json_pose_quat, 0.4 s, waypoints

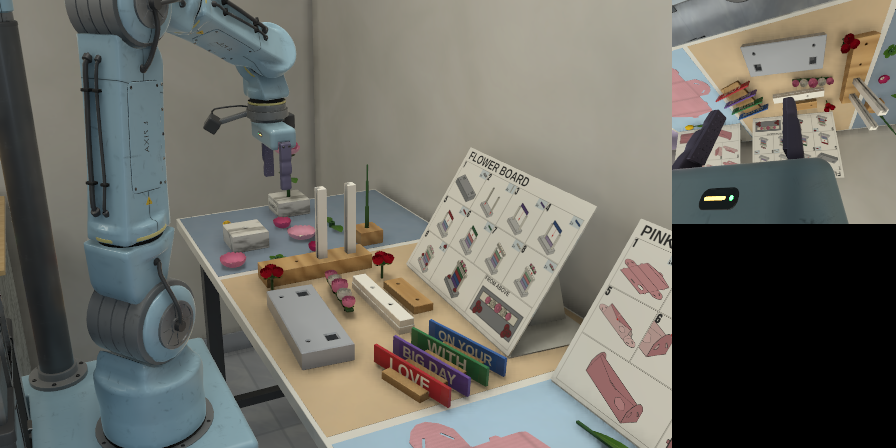R 323 210 324, 0 0 -100, 0 100 0, 72. Base. Camera -43 -880 663, 38 85 -36, 91 -41 -1
{"arm": {"position": [0.323, 0.210, 0.324], "rotation": [0.000, 0.000, -1.000, 0.000], "gripper": 0.072}, "base": [0.000, 0.000, 0.000]}

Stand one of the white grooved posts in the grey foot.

{"base": [0.001, 0.054, 0.000]}
